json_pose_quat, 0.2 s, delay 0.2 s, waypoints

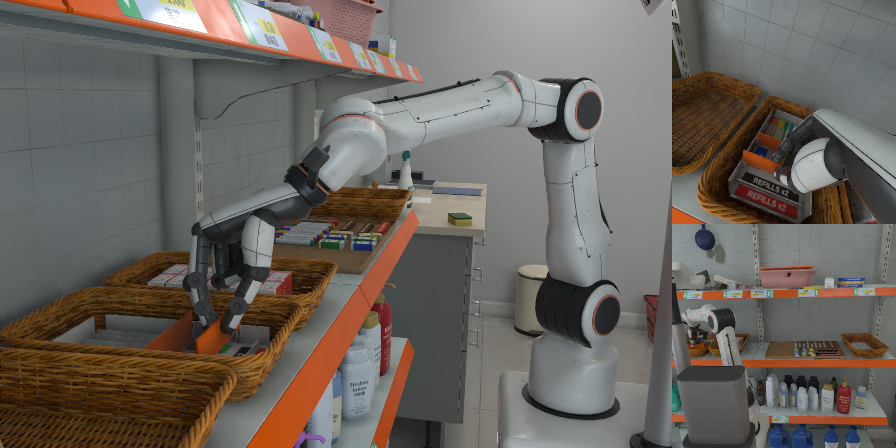R 552 449 70, 6 30 -95, 100 0 6, 0, tips 21 57 176, 34 76 178, 8 77 178, -14 61 79, -31 60 73. Base. Camera 224 1214 357, 22 -96 -19, -97 -23 1
{"arm": {"position": [0.552, 0.449, 0.070], "rotation": [0.087, -0.695, -0.702, -0.128], "gripper": 0.000, "thumb": [0.021, 0.057, 0.176], "index": [0.034, 0.076, 0.178], "middle": [0.008, 0.077, 0.178], "ring": [-0.014, 0.061, 0.079], "little": [-0.031, 0.060, 0.073]}, "base": [0.000, 0.000, 0.000]}

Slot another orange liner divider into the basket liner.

{"arm": {"position": [0.553, 0.447, 0.068], "rotation": [0.096, -0.688, -0.707, -0.133], "gripper": 0.001, "thumb": [0.022, 0.071, 0.171], "index": [0.032, 0.069, 0.175], "middle": [0.008, 0.069, 0.174], "ring": [-0.015, 0.061, 0.079]}, "base": [0.000, 0.001, 0.000]}
